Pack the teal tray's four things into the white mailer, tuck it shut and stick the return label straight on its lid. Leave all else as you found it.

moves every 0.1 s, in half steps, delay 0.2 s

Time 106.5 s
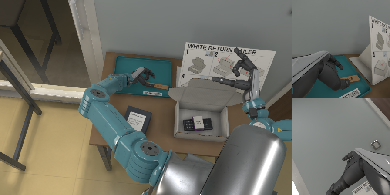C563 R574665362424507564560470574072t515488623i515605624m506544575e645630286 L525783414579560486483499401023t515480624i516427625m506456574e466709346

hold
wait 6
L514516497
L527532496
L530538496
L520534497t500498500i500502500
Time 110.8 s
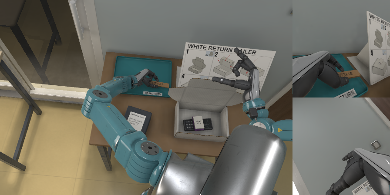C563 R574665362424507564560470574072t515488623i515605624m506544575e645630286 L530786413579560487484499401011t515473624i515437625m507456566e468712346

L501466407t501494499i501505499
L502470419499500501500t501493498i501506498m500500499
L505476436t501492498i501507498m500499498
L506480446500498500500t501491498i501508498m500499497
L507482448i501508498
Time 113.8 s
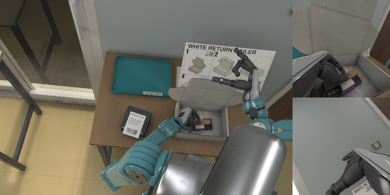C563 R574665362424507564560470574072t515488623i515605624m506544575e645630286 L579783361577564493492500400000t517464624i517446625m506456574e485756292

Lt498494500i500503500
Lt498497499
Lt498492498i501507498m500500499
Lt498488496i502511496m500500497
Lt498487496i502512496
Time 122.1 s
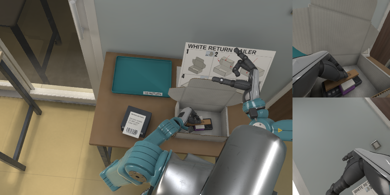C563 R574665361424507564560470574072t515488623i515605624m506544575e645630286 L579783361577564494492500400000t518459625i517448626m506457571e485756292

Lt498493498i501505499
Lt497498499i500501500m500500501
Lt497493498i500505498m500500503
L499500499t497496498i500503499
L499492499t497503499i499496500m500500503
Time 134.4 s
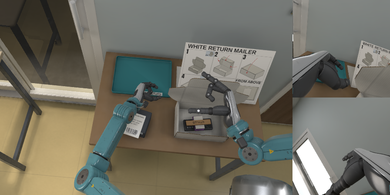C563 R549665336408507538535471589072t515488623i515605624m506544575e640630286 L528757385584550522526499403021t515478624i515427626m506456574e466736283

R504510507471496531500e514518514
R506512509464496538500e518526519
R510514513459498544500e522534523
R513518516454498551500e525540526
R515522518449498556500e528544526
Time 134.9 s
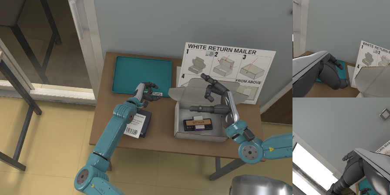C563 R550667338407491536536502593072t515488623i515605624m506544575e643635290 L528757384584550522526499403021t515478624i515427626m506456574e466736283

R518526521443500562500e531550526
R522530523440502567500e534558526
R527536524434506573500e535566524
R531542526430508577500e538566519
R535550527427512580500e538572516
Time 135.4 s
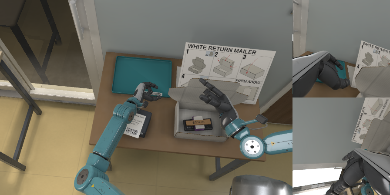C563 R554671343417466545521556580072t515488623i515605624m506544575e651648297 L528757385584550522526499403021t515478624i515427626m506456574e466736283

R538558527424514583500e541574510
R541564524422518586500e538580505
R542572520420522587500e537582500
R541578516419526589500e537584495
R540582509419528589500e535582488
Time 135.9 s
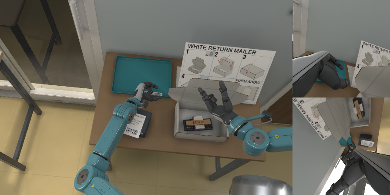C563 R565684351455459579467590528072t515488623i515605624m506544575e662668301 L528757384584550522526499403021t515478624i515427626m506456574e466736283

R540584503417532587500e537580480
R540586497417536587500e538580473
R540584492419538586500e537578466
R537580486420540584500e537572461
R535576482420540581500e536564456
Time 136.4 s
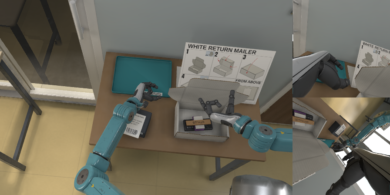C563 R579710355498520598406533491072t515488623i515605624m506544575e672690297 L528757385584550522526499403021t515478624i515427626m506456574e466736283

R533570479423542579500e533562454
R531564478426544573500e529558452
R533558476429544570500e526550449
R533552476433544566500e526544446
R533548479437544562500e523538446
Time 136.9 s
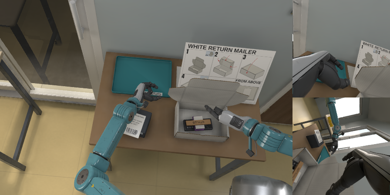C563 R588732348491579561412466532072t515488623i515605624m506544575e681707285 L528757385584550522526499403021t515478624i515427626m506456574e466736283

R531542480440542559500e520532449
R531536483444540555500e520526452
R531532483450538549500e519520453
R531528486456536544500e516516456
R530524487460532539500e514512461
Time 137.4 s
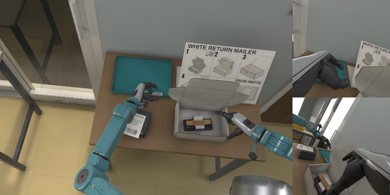C563 R594744342460589523454459579072t515488623i515605624m506544575e687717271 L528757384584550522526499403021t515478624i515427626m506456574e466736283

R527520490464530535500e512510466
R523518492470526529500
R520514492474522525500
R518512493480518520500
R516510496486514514500
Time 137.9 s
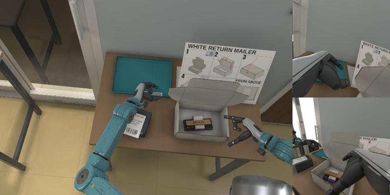C563 R602751337432573507496486599072t515488623i515605624m506544575e690720261 L528757385584550522526499403021t515478624i515427626m506456574e466736283

R509506497490508510500
R504502499494504506500
hold
hold
hold
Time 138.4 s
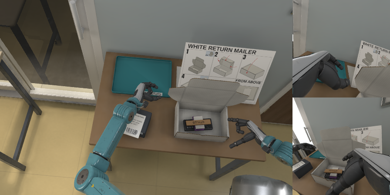C563 R605752336424564506507499600072t515488623i515605624m506544575e692721257 L528757385584550522526499403021t515478624i515427626m506456574e466736283

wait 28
R486510503t500505502i500490502
R473518507t500510502i500484502
R466522508t500511501i500484501
R466522508t500512500i500489500
R467522507499500499500t500510500i500489500
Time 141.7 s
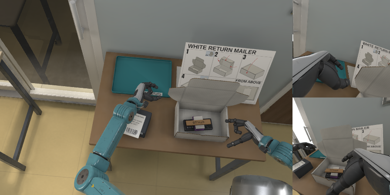C563 R603754336423564506508500600067t515490624i515600625m506544575e689723259 L528757384584550522526499403021t515478624i515427626m506456574e466736283

R469522508t500511500i500488500e476520518
R469522508t500511500i500489500
R469520508t500510500i500488500
R467522507t500509500i500487500
R467522507t500509500i500488500
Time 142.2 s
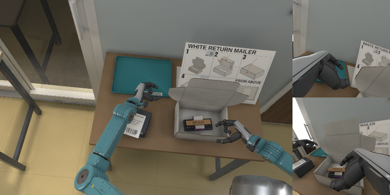C563 R593760339424565506507500600036t515510625i515577626m506544575e682730263 L528757385584550522526499403021t515478624i515427626m506456574e466736283

R469522508t500510500i500493500
R469522508t500511500i500496500
R466522508
R466522508t500507498i501491497m500500498
R469522508t500502500i500500499m500500499
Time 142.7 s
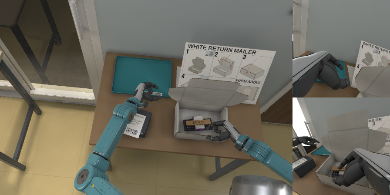C563 R585765341424565506508500600016t515523625i515563626m506544575e674736266 L528757385584550522526499403021t515478624i515427626m506456574e466736283

R470522507t500503499i500499499
R476524507t501509498i501494498m500500498
R482526504t501516495i502486495m500500497
R490526501t501515495i502487495m500500497
R497526500t499495502i499508503m500500502
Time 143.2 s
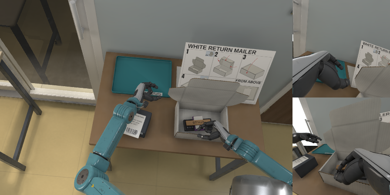C563 R576772343424565506507500600004t516532624i516557624m506544573e666742268 L528757385584550522526499403021t515478624i515427626m506456574e466736283

R500526500t499496503i499506504
R500524500
R500518500t499496501i500498501
Ri500495500
Ri501494500
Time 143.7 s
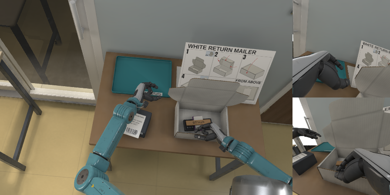C563 R575778343424565506508500600000t516535624i516557625m506544574e663744267 L528757384584550522526499403021t515478624i515427626m506456574e466736283

Rt500508499i501494498
Rt502520494i503484493m500500498
Rt500504500i500499500m500500501
Rt501508497i502489496m500499500
R500500500t502520492i504479490m500500498
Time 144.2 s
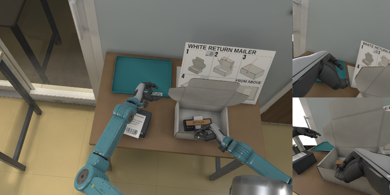C563 R575780343424565506508500600000t515535624i517550625m506544574e663744266 L528757385584550522526499403021t515478624i515427626m506456574e466736283

Rt504531485i506468481m500500497
Rm500500497
Rt504531485m500500497
Rm500500497 L506500500
Rm500500497 L531502503
L559502503501498501500
R500506500m500500497 L572502491
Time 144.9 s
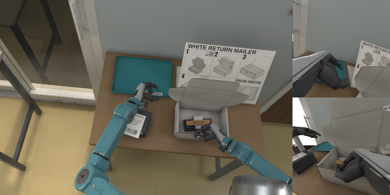C563 R575780343424565506508500600000t515537624i517548625m506544569e663744266 L529758385584550522526499403021t515478624i515427626m506456574e466736283

R500510500 L565502472
R500510500 L539502454
Rm500501497 L515504441
L509504435
L517502435i500502500
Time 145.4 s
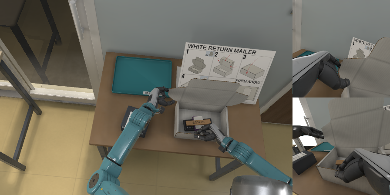C563 R575780343423564506508500600000t516537624i517548625m506544565e663744266 L543758378583550524527500404022t515478624i515427626m506456574e476744281

L534496444
L548490458i500505499
L558486476500494500500i501506499
L559482492500486500500i501507499
L558480505500476500500
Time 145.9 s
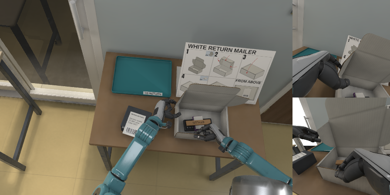C563 R575780343424564506508500600000t516537624i517548625m506545563e663744266 L550757364583550524528500404023t515479624i514425626m506456574e478750269

L555482513500466500500i501505499e606526494
L554486520500462500500e598514505
L552488527501462499500e588504518
L549490533501462499500e582496529
Re503496503 L548492537500462500500e575486539
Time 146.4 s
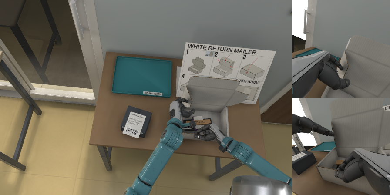C563 R575780344424564506508500600000t516537624i517548625m506545563e663744266 L564753367573550546554500416021t515479624i515430625m506457574e502757267

L546498541500462500500i500501501e569478547
L544504544500464500500i500500501e562472554
L536506543500468500500i500499501e549470555
L525506537500474500500e536470548
L514504523501486501500i500499500
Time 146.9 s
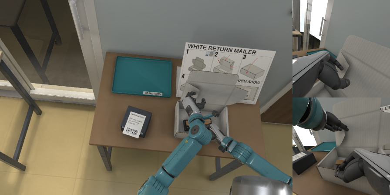C563 R575780344424564506508500600000t516537624i517548625m506545563e663744267 L574752378553550568579499439020t515479624i515430625m506457574e521753277

L506502509i500498500
hold
hold
L486498480499510501500i500498500e455510500
Rt501523490i504476487 L471496456497522503500e407516499
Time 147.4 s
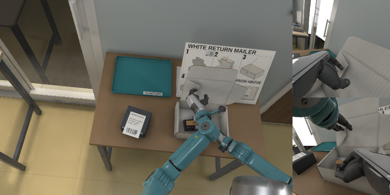C563 R575780344424564506508500600000t516537624i517548625m506545563e663744267 L576753382546550573584500446021t515479624i515429625m506457574e526749283

Rt500508498i501492497 L454500439496530504500e370512499
Rt500499500i500501500 L444504435497536506500e367508479
Rt500499500 L431510444497538506500
R500506497t500499500i500502501 L423512456497540506500t500497500i500502500
R500502497t500499500 L434510453497540506500t500491500i500508500
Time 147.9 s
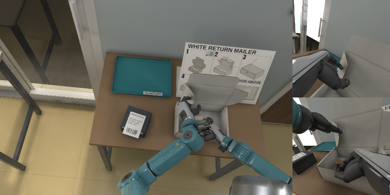C563 R575780344424564506508500600000t516535624i517549625m506545563e663744267 L566753368560553560570502428022t515479624i515427625m506457574e503752281

R500494497t500496499i499508500m500500502 L458508446497538506500t500497500i500503500
R503470500t499492499i498515499m500499506 L499514448497538506500t501487497i501512497m500500498
R511450503500502500500t499498500i498512499 L539524454496538507500t500497500i500503500m499500500
R544450510500506503500t499495500i498510500m500500502 L564534465496536507500t500498500i500503500e496488521
R578464516500508506500t499492501i499508501m500499504 L574538472496536504500t499501501i499500501m500500501
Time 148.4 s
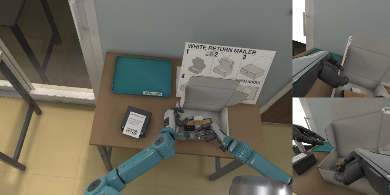C563 R575778343424565506508500600004t516531624i517555625m506544565e664743267 L556756356573557537544503410012t515472624i516434625m506457574e474746274

R596470520501510507500t500489501i500510501 L579540475496538504500t500497499i500504499
R600474522503512506500t500493500m500499504 L581540477497538506500t501484495i502516495m500500498
R602476523503512506500t500498500i500504500m500500502 L577540478497536506500t500501500i500500501m500500501
R602480526501512507500t500502500m500500502 L567540479497532506500t501494499i501505499m500500499
R602480532501514507500t500502500m500501502e550450490 L550538485499522504500t500508503i499493503m500500501
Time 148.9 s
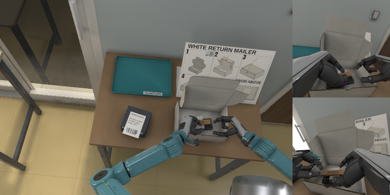C563 R595768348422561513516500599023t515520625i515571626m506543572e677735263 L576766347578562510511501401000t515465623i516442624m506457574e478744281

R597480536501514507500e541450496 L533536490499514501500t500498500i500503499m500500499
R594482544501514507500 L516538496t499503502i499497502m500500501
R587482554501516507500 L504538499500502500500t499497501i500502501
R574484570501516507500 L499526499t499500501i500502501
R556484580501516507500 Lt500501500i501506500
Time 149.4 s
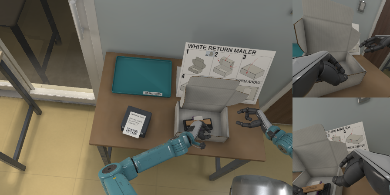C563 R621762357420556523528500596022t515521624i515572625m506544574e689723261 L588776342577564494493500400000t516464624i516443625m506457573e484745287

R518486575503514506500 Li501506500
R483492556501512504500 L499502501t500493498i501506498
R463496517 L500506500t501480494i502515493m500500497
R459500476 L500510500t503470488i505523487e499498504
R469502452 L500508500t503468485i505525485m500500497
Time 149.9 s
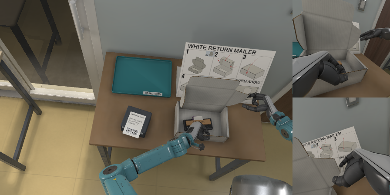C563 R631758376421551534540500592022t515521624i515572625m506544574e685720271 L588780342576564494492500400000t516466625i517449625m506457574e485745286

R479504442 Lm500500497
R475504440501500501500 Lm500500497
R466502443 Li505525485m500500497
R452494457i500496500 Lm500500497
R439486476500500500500i501495500e476528493
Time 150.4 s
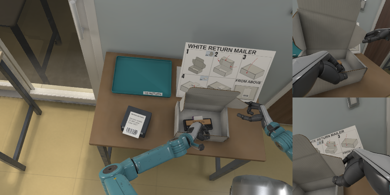C563 R623758365422551536542500591024t515521624i515576626m506544574e684730260 L588781342577564494492500400000t516462624i517450624m506456570e485745286

R438482494500508500500i501494500 Lm500500497
R442482507500518500500i501493499
R448482515500528500500 Lm500500497
R450484524501534501500i501494499
R453486529501536501500 Lm500500497
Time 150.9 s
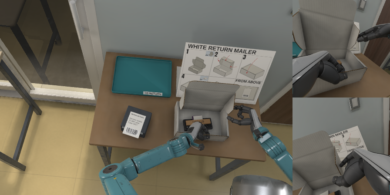C563 R610755359425551541548500588023t515521624i515574626m506544574e674741257 L588781342576564494492500400000t516461624i517450624m506456566e485745286

R453488535500538500500
R454494539500538500500i501498500e392522536
R459496544500536500500i501500500e409504545
R461500546500536500500e422490552
R464504549500536500500i500501500e429480556
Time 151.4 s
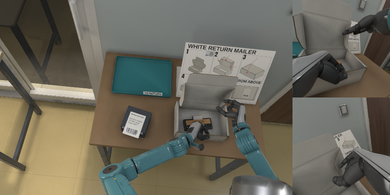C563 R600752368442550564575500566020t515521624i515569625m506544574e647752262 L588781342577564494492500400000t516461624i517450624m506456563e485745286

R470506546500530500500i500502500e443476553
R479506538500524500500e453478544
R489502523i499502501
Ri499502501
R500500503500500500500
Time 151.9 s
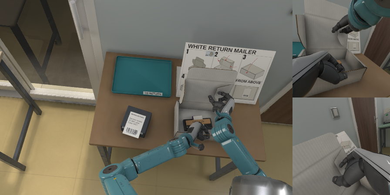C563 R593753380464550579591501541021t515522624i516570625m506544574e630748275 L588781342577564494493500400000t516461624i517450624m506456563e485745286

R500502503i500502500
hold
R501502496
R509498472
R519496445e530522462
R534498427e560520458
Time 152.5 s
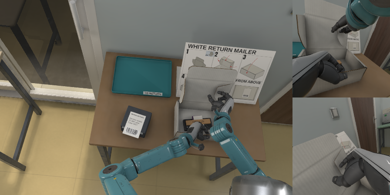C563 R593753380465550579592501540021t515522624i515572625m506544574e629748276 L588781342577564494492500400000t516461624i517450624m506456563e485745286

R549506424e575516451
R566510435500498497500e574514444
R572506454499498493500t500503500i500498500e563510444
R550488476500492483500t500504499i500496499
R518468496500488472500t500512498i501488498m500500498
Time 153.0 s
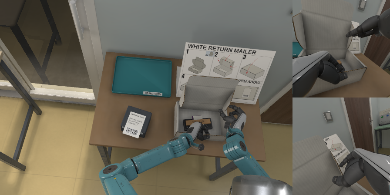C563 R606754362465551579591499541022t515522624i515573626m506544574e643753264 L588781342577564494492500400000t516461624i517450624m506456563e485745286

R501458507500486466500t500502500i500498500m499500500
R496456510500484466500t500508499i501492499m500500498
R493456510500484466500t499495501i499504501m500500501
R491456511500484466500t500495501
R491456511500486466500e518474538
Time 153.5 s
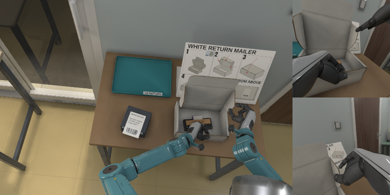C563 R610745361471559575582476551009t515530623i516565625m506544573e652750264 L588781342577564494492500400000t516461624i517450624m506456563e485745286

R493456510500486466500e521470538
R491456508500484466500t500499500
R490456510500484466500
R490458513500484466500
R489460514500484466500
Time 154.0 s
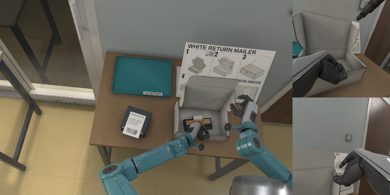C563 R608733364481567572563452561017t515524624i515569625m506544574e656743274 L588781342577564494492500400000t516461624i517450624m506456563e485745286

R486462517500484466500
R484464518500484466500
R483466523500484466500
R481466527500484466500e504458538
R481470535500484466500e503454540
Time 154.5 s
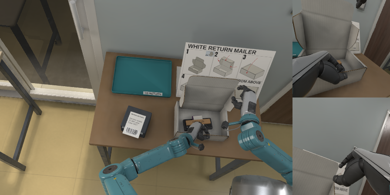C563 R605723368493571570535436568017t515524624i515569625m506544574e658735282 L588781342577564494492500400000t516461624i517450624m506456563e485745286

R486478545500486466500
R493498558500488475500
R498520564500492483500t500503500i500497500
R500546545t500506499i501495499
R500556520501498499500t500502500i500498500
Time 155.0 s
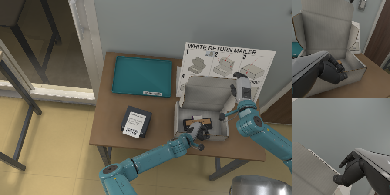C563 R602719380505571570507430571017t515524624i515569625m506544574e658725292 L588781342577564494493500400000t516461624i517450624m506456563e485745286

R501550501507500501500t500505499i500494499e503522480
R501534493514500500500t500505499i500495499m500500498
R502520487525500497500t500499500i500501500m500500501
R500514483534500497500t500496501m500500501
R499512482537500497500i500502501
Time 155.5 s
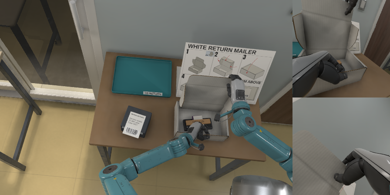C563 R602728384505567574505426567008t515530623i515564625m506544574e657728289 L588781342577564494493500400000t516461624i517450624m506456563e485745286

R499512482538500499500
R500512480538500499500t500503500i500494499m500500499e499526476
R499514479538500499500t500507498i501489497m500500497e497520480
R499516476537500497500t501506499i501491498
R499520473534500497500t501504499i501493499m500500497
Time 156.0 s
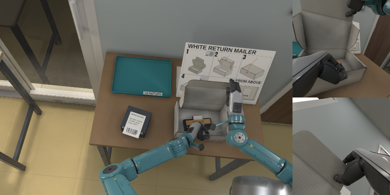C563 R601729379507536593503407536014t515528624i515570626m506544574e657737282 L588781342577564494492500400000t516461624i517450624m506456563e485745286

R499526467524500499500t501507498i501491498m500500497
R497534463514500500500t501510498i502486497m500500497
R497544466m500500497
R499552470t501511497i503480495m500500497
R499552476494500500500t500506498i502483496m500500497
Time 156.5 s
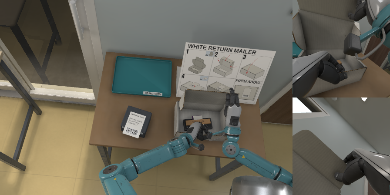C563 R601733370507514599502401514007t516535622i515570625m507544569e656741277 L588781342577564494493500400000t516461624i517450624m506456563e485745286

R500548477489500500500t499488503i499502501m500500508
R500550483480500500500i498502501m499500510
R500536492483500500500i498503501m499500508
Rm500501502
Ri500494499m500500499
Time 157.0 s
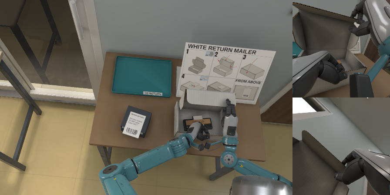C563 R600744363506523597501403523012t515530624i515571626m506543574e656745271 L588781342577564494492500400000t516461624i517450624m506456563e485745286

R501500501500500500500i501493499 L501500501500500500500
Ri501491499
R501502501i501491499
Ri501491498
Ri501491498
